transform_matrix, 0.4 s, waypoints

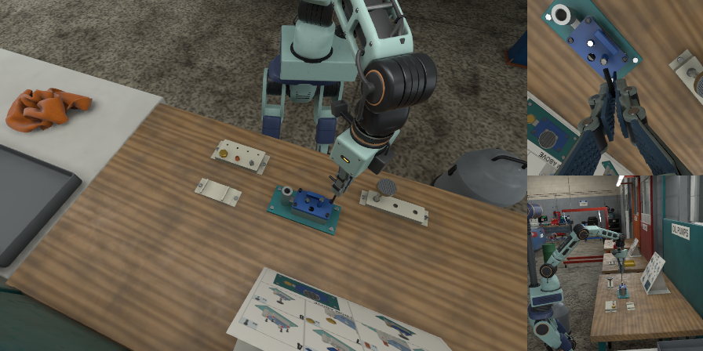R 604 24 177, 0 0 -100, -68 74 0, 4. Base. Camera 888 -139 681, -52 -1 -85, -4 100 1
matrix: -0.738 -0.675 -0.002 0.604 -0.675 0.738 0.001 0.024 0.001 0.002 -1.000 0.177; gripper: 0.004
base: 0.000 0.000 0.000

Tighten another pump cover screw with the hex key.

matrix: 0.071 -0.998 -0.002 0.616 -0.998 -0.071 0.003 0.020 -0.003 0.001 -1.000 0.182; gripper: 0.000
